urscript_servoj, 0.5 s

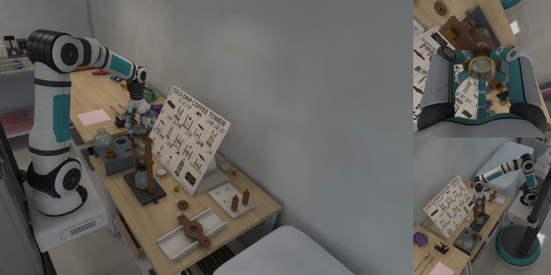R joints -35 10 112 0 59 -55, 439 269 358, 0 -1 -100, -2 100 -1, 60, tips 0 -39 147, 37 -12 147, 23 31 146, -22 30 146, -36 -12 147. Torso joints 700. Base. Camera 35 -762 1012, 51 67 -54, 82 -57 6
servoj([-0.6172, 0.1699, 1.9502, -0.0052, 1.0240, -0.9684])
rq_move(159)
set_thumb([0.000, -0.039, 0.147])
set_index([0.037, -0.012, 0.147])
set_middle([0.023, 0.031, 0.146])
set_ring([-0.022, 0.030, 0.146])
set_little([-0.036, -0.012, 0.147])
set_torso([0.700])
set_base([0.000, 0.000, 0.0000])

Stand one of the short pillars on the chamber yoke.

servoj([-0.5807, 0.1196, 1.8855, -0.0054, 1.1395, -1.0052])
rq_move(145)
set_thumb([0.000, -0.042, 0.147])
set_index([0.041, -0.013, 0.147])
set_middle([0.025, 0.034, 0.146])
set_ring([-0.025, 0.035, 0.146])
set_little([-0.040, -0.013, 0.147])
